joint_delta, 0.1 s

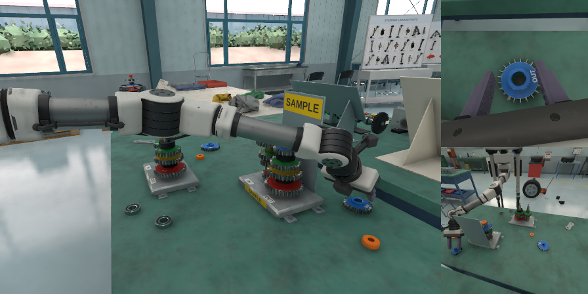R joints 3 85 101 48 128 55 -70, 998 -313 51, 70 -1 -71, 1 -100 1, 52. Torso joints 640. Base. Camera 383 -542 389, 56 75 -35, 79 -61 -3

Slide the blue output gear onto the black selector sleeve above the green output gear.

R508492501483501491504500 B500500500
